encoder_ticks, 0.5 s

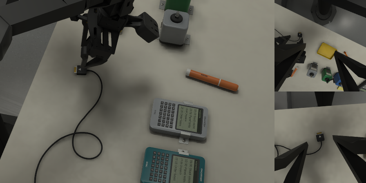R joints 47 54 48 12 94 40, 381 -60 837, -33 -4 -94, -11 99 -1, 58. L joints 55 30 62 2 87 57, 344 56 973, -2 -2 -100, -4 100 -2, 66. Camera 458 -576 1448, 5 57 -82, 99 4 9
2584,2660,2591,2190,3114,2504,58,2672,2390,2757,2070,3043,2699,66

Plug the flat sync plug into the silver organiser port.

2580,2679,2578,2198,3120,2498,58,2672,2390,2758,2070,3043,2699,66
